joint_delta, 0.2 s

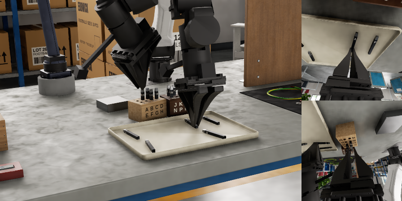R joints 44 28 81 47 63 -48, 359 58 79, -6 57 -82, -99 -13 -1, 13. L joints 24 44 67 55 93 12, 493 111 17, 25 -5 -97, 20 98 0, 5. Camera 1297 -476 330, -83 50 -26, 52 85 -3

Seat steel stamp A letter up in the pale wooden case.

R511470497509537475500 L500500500500500500495
